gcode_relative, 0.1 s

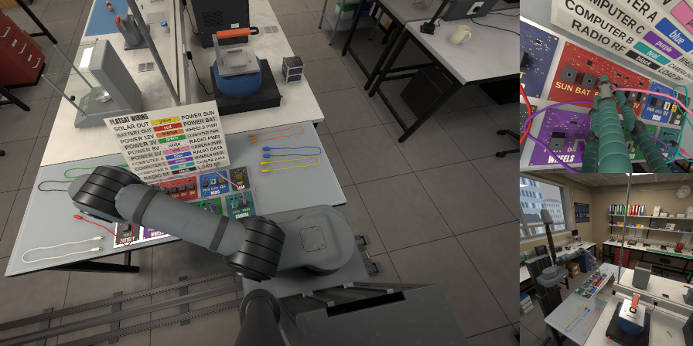R 394 506 922, 43 -15 -89, 83 -31 46, 33. Base. Camera 3 158 1706, 46 -8 -89, -17 -98 0

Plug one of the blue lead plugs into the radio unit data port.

G91 G1 X-1.8 Y1.3 Z2.9
